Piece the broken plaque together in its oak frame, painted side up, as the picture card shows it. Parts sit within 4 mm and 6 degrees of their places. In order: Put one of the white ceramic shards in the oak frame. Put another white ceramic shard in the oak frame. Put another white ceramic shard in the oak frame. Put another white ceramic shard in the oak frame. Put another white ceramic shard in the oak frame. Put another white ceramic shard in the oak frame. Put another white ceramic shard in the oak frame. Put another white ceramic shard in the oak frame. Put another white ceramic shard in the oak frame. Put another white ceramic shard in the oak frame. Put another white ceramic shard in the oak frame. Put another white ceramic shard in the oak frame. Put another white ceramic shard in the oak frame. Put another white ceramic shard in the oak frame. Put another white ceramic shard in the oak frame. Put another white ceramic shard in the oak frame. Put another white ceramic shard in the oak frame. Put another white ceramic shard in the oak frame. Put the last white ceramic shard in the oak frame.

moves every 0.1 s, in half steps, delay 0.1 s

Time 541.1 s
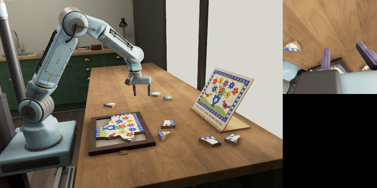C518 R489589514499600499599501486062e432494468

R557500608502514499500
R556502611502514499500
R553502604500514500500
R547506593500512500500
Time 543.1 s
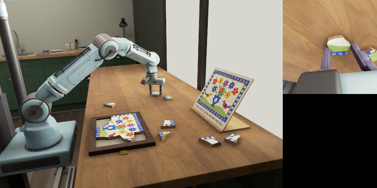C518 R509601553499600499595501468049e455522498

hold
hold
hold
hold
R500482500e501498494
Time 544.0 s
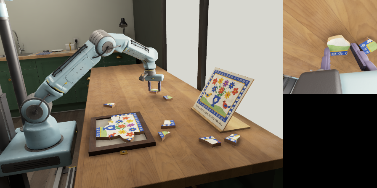C518 R506593548500600500593500464049e453517494

R440482397498528501500
R436496392498528501500
R435498391498528501500
R435500391498528501500
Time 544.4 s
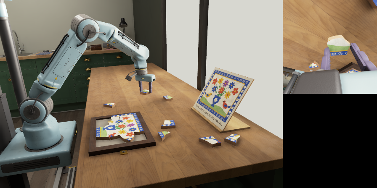C518 R492589525500600500584500446049e440501479

R436502392500528500500
R436500392500528500500
R437500394498528501500
R437500394498528501500
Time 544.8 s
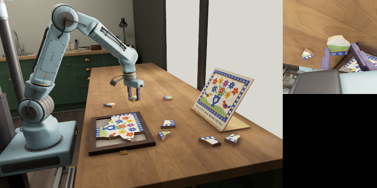C518 R478589502500600500571500429049e424490469

R437500394500528500500
R436500392500528500500
R437502394498528501500
R437504394498528501500
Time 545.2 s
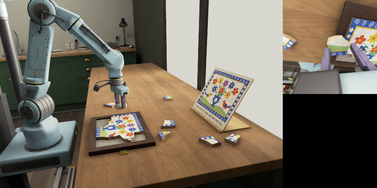C518 R465589479500600500554500416049e407483464

R438506398500526500500
R447512412500522500500
R458518429498518501500
R474518452498512501500
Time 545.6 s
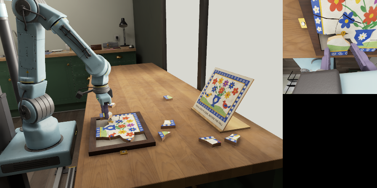C518 R452591458500600501537501407049e396481462

R486512473500506500500
R494506489
hold
R500500500
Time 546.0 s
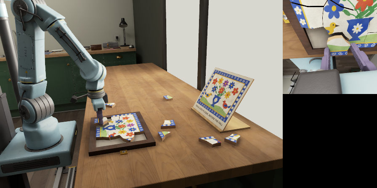C518 R449593453499600500533501406049e395481461

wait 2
R501504502
R503508500
R503512500
R500512500
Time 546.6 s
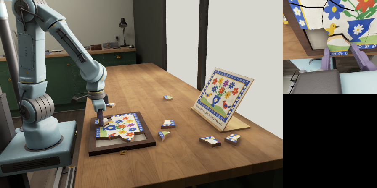C518 R449595453499600500534501406049e397481460

R500510500
R503504500
R504500499
R506500498
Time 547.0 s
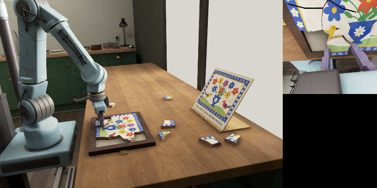C518 R450596453499600500533501406049e398481460

R503502497
R500504500
R497504500
R497504500500502500510
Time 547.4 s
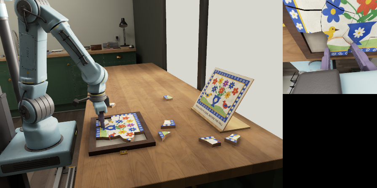C518 R450597453499600500533501406049e399481459

R500502500500502500506
R500500500
hold
hold
hold
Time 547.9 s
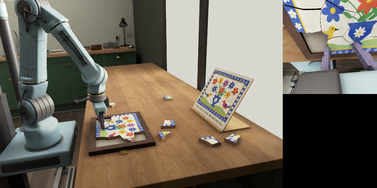C518 R450597453499600500533501406055e399482459

R500486500
R508472501500500500504
R544464503500504500500
R586464505500510500507
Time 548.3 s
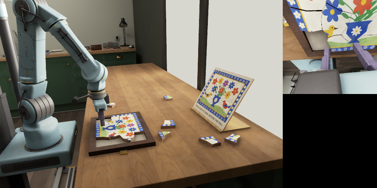C518 R453592453500600500532500405059e398481460

R610474506500512500500
R613488506500514500504e581524470
R617498505500514500500
R617500505500514500500
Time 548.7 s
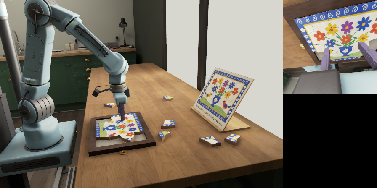C518 R475589454499600500523500403066e409484456

R614500508500512500500
R619500507499514498500
R615502505499514498500
R613504506500512500500
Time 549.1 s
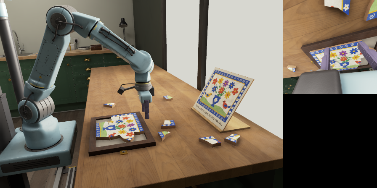C518 R500589455499600499513500401066e428493453

R599506505502512499500
R581508504500510497500
R554508503499506498500
R531508500
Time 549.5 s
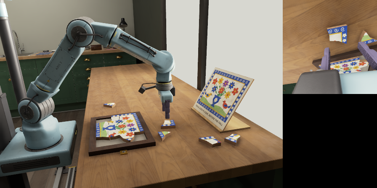C518 R520590456499600499506500400066e444504454

R513504500
R503500500
hold
hold
R500518500
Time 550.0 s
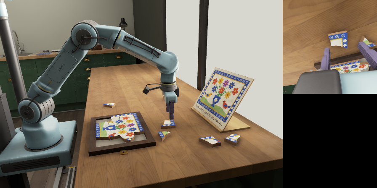C518 R522591456499600499505499400066e447507454

R501538502500500500493
R501546502
R500540500
R500528500
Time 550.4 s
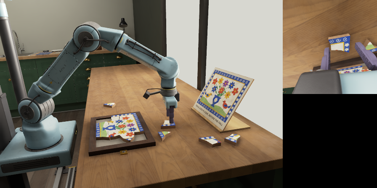C518 R522597457499600499505499400059e449509454

R500516500500500500490
hold
hold
R500500500500500500494
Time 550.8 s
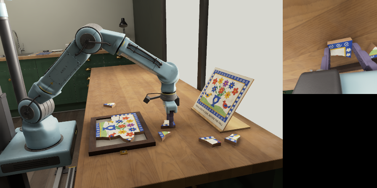C518 R522601457499600499505499400052e451510453

hold
hold
hold
hold
R500482500
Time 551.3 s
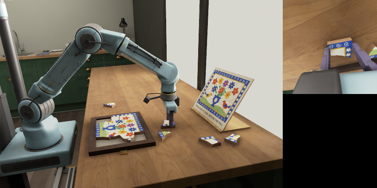C518 R522601456499600499505499400051e451510453

R495464497
R473446476500496500500
R449444453500492500500
R431458437502490499500
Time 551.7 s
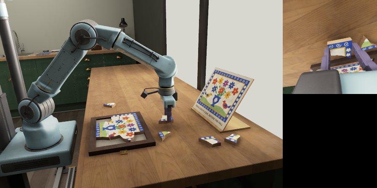C518 R519593453499600499507499400051e447507453

R422482429500490500500
R421500425500488500500
R422506426500488500500
R431514437498490501500e456482468
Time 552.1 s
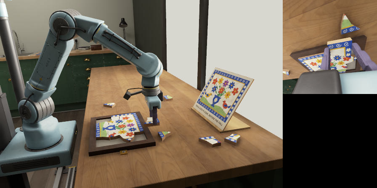C518 R502590438500600500515500401051e433497447

R447518453498492501500e470490473
R465518466e485496484
R482512481500498500500
R492506493
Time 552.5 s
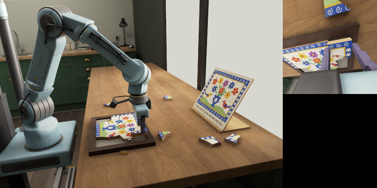C518 R492593428500600500520500402051e426494441

hold
R500500500
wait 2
R500504500
R502508499
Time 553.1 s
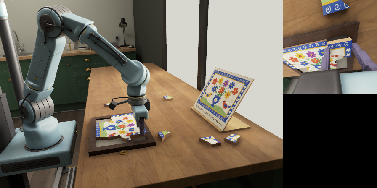C518 R491594428500600500520500402051e426494441

R503512500
R501512502
R498508501
R497504500
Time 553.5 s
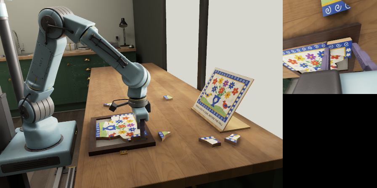C518 R492596428500600500520500402051e427495440

R497500500
R497500500
R497502500
R498506501
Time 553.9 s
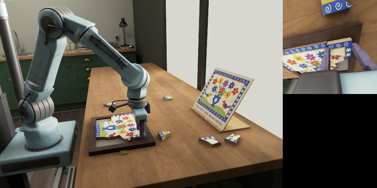C518 R491596428500600500520500402051e427495440

R500506500
R500504500500500500510
R502500499500500500506
hold
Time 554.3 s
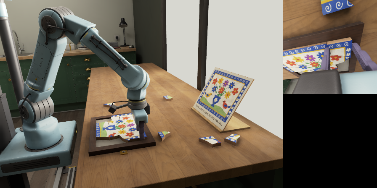C518 R491597428500600500520500402055e427495440

R500500500
hold
hold
R500486500
R504472502500504500500
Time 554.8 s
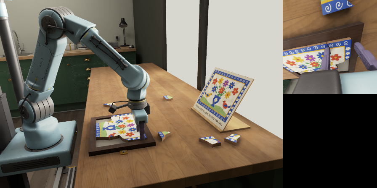C518 R491597428500600500520500402057e427495440

R524466501500534500500
R548468502500568500503
R559476503500582500500
R559486503500586500500
